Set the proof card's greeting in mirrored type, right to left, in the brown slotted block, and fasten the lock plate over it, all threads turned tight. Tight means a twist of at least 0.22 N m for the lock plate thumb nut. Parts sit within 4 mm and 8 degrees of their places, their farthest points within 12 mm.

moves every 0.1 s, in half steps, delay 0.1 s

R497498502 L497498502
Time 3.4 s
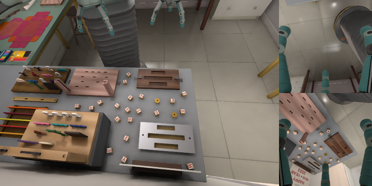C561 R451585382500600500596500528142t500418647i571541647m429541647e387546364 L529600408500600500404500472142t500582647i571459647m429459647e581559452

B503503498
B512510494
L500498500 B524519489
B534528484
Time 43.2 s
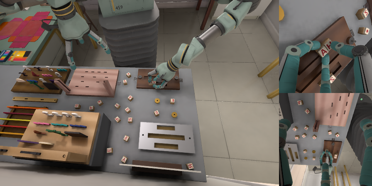C561 R442592349500600500551500586142t500418647i571541647m429541647e374547358 L509652350447585505416447510026t500521646i518489647m482490647e592568381

Li494501498
hold
hold
L497498502
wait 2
Lt500501501i495501498m503501499
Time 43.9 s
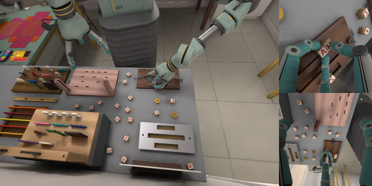C561 R442591349500600500551500586142t500418647i571541647m429541647e374547358 L509652350447585505416447509026t500521646i518489647m482489647e591567381

L495496503t500506500i500498498m498498498
Lt500506500i502497498m497497498
L495494503m497497499
L497492502i503498499m497498500
L497482502i503499501m497499501
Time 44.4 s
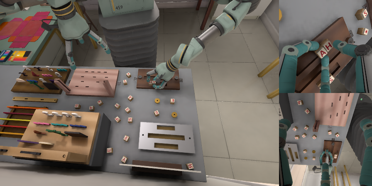C561 R442591349500600500551500586142t500418647i571541647m429541647e374547358 L508652350447585505416447509033t500527646i520487645m479487645e591567381

L498474501i503500501m498500501
L500468493500498500500i502500502
L502466476501494497500m499500501e488478491
L505474434504482491500e470474476
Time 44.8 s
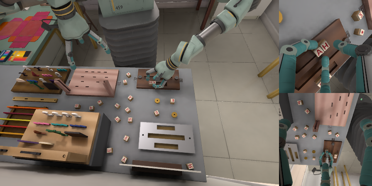C561 R442591349500600500551500586142t500418647i571541647m429541647e374547358 L508648350447585505416447509038t500527646i523486646m477486646e591565381

L508482391504470484500
L508492360504458479500
L506496353503454477500
L508504363501456478500
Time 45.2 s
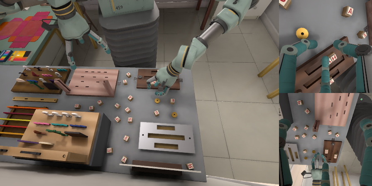C561 R442591349500600500551500586142t500418647i571541647m429541647e374547358 L509645328456590498411456490038t500527646i523486647m476486647e579560372

L505508383499462482500
L502516420497470488500
L500520456498480492500
L500516484498490497500
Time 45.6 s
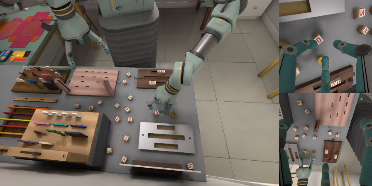C561 R442592349500600500551500586142t500418647i571541647m429541647e374547358 L510648308467594489412465469038t500527646i523486647m476486647e567562366

hold
hold
hold
hold
